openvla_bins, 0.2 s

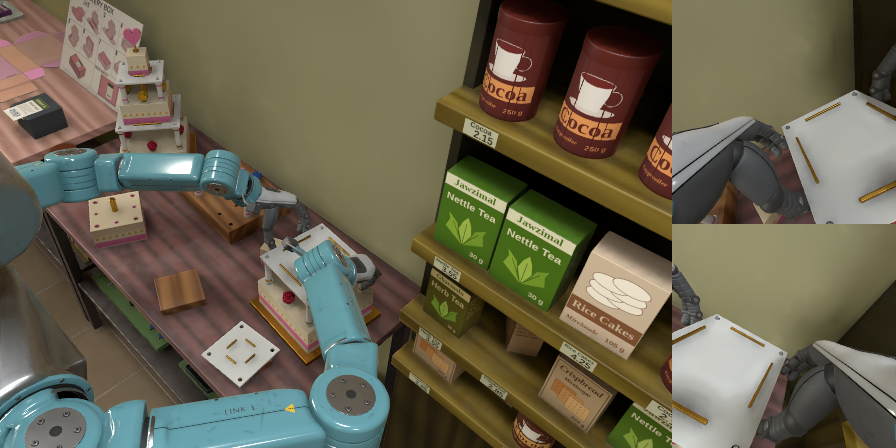R 17 126 1111, -19 56 81, 81 -37 45, 69, tips 14 4 124, 21 88 125, 4 88 125. L -101 28 1214, 15 85 50, -70 45 -55, 67, tips 14 -6 124, 24 -88 125, 6 -88 125. Base. Camera 1007, 3 -73 -68

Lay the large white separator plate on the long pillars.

132 125 119 128 128 128 205 128 125 128 128 131 128 128 130 128 125 119 125 128 128 128 206 128 131 128 128 125 127 128 125 128 128 128 128
